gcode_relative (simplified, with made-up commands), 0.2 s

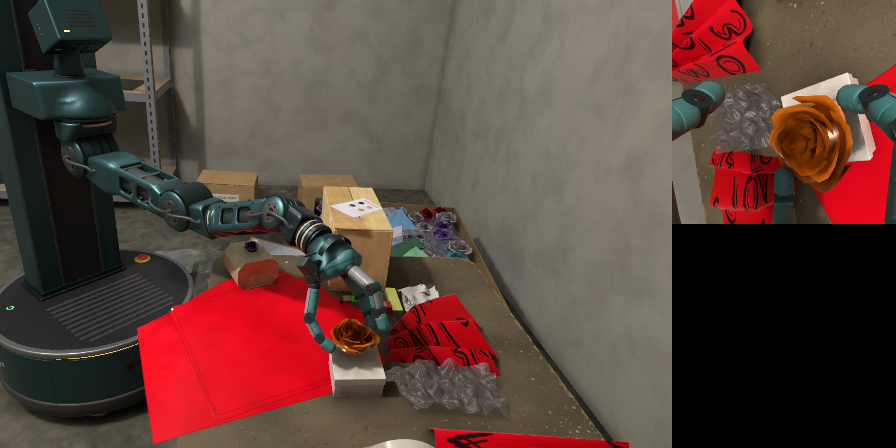R 884 6 585, 67 -11 -73, -72 12 -68, 93, tips 0 -58 152, 46 27 153, -47 27 153. Camera 1221 -540 1064, -54 73 -42, 78 62 8

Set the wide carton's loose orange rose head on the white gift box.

G91 G1 X0.2 Y-0.5 Z-12.8 A0.0 B0.0 C0.0 S91.6
